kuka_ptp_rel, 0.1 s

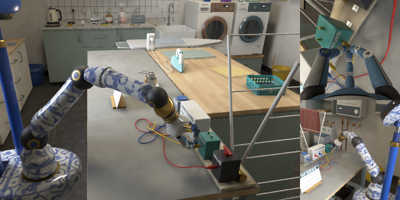R joints -9 37 -51 74 -125 -59 -54, 682 -180 68, 56 5 -83, -82 -6 -57, 4, tips 0 -16 146, 7 3 147, -6 2 148. Torso joints 333. Base. Camera 390 -1007 634, 14 90 -41, 99 -15 2

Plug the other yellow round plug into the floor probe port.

PTP_REL {A1 0.36, A2 0.63, A3 0.10, A4 -1.19, A5 0.09, A6 -0.42, A7 0.55}
GRIP(1.8)
